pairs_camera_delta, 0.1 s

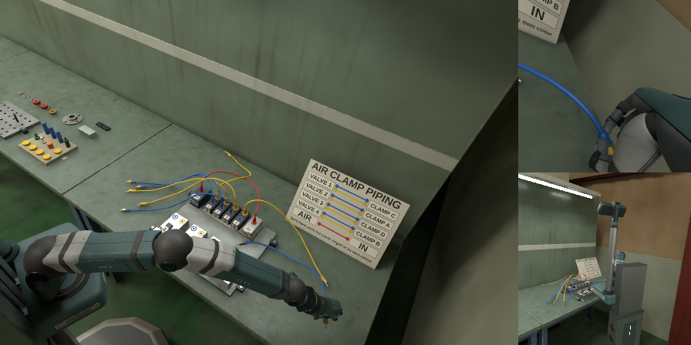R 216 473 1055, 3 76 65, 100 -4 0, 2, tips 18 34 106, 19 57 107, 7 45 62. Base. Camera 1156, 9 -71 -70

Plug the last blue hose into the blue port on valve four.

position x=-2 y=-13 z=-4 rotation rx=+5.9 ry=+4.7 rz=+5.2 grip=-2 thumb thumb_x=+1 thumb_y=+9 thumb_z=-5 index index_x=+1 index_y=-8 index_z=-4 middle middle_x=+0 middle_y=+0 middle_z=+0 | base forward=+0 left=+0 turn_left=+0.0
